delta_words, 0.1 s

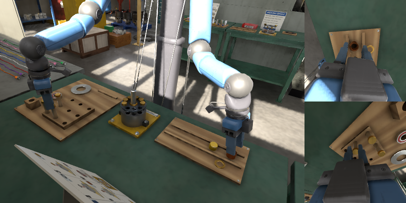R -382 431 601, 0 100 -1, -45 0 89, 21. L 310 466 447, 17 97 -19, -74 0 -67, 44. Base. Camera 516, 3 55 83, 100 -5 0

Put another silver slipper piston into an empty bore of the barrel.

R up 12 close 21 L tipaway 0 open 1
